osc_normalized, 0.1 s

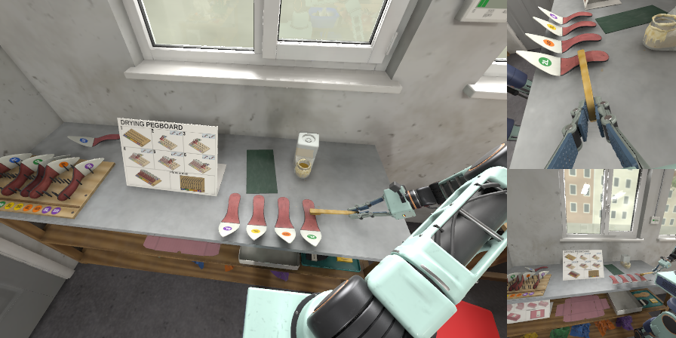R 437 -207 44, 4 74 -67, 100 3 9, 13. Base. Head 6 49. Camera -2 143 763, 66 7 -75, 10 -99 0

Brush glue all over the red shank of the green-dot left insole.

[0.001, -0.050, -0.005, 0.000, 0.000, 0.000, 0.87, 0.000, 0.000, 0.000, 0.000, 0.000]
